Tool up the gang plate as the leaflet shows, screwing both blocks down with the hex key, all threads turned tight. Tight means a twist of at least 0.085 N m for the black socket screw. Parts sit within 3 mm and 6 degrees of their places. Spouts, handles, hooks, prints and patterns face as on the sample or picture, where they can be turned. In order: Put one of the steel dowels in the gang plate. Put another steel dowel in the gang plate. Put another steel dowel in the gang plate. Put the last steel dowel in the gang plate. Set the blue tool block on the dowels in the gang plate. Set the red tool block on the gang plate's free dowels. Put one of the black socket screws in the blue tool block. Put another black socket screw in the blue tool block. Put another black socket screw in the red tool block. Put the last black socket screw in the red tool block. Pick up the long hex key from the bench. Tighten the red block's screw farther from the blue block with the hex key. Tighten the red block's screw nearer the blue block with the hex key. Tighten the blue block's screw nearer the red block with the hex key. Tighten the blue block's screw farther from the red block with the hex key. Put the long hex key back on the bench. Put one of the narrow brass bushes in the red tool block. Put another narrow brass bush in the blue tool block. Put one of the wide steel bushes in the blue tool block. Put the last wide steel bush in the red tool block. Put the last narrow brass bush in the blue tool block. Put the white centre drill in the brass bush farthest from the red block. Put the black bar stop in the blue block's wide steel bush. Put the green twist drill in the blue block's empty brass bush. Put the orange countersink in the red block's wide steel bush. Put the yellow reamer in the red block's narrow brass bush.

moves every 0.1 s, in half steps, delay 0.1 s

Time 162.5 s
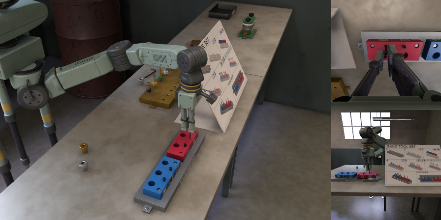C534 R517667471500600500458500409008e457631534

R504502501498500499500
R504504501
R502508501
R500510500
R500510500
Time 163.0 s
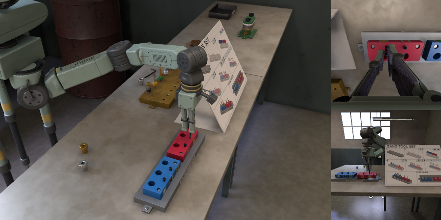C534 R517667472500600500458500409008e457631535

R500508500
hold
hold
hold
R500510500
R500520500
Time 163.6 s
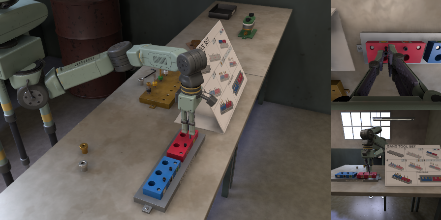C534 R517669472500600500458500409008e458632536

R502524501
R500522500
R500518500
R500514500
R500508500
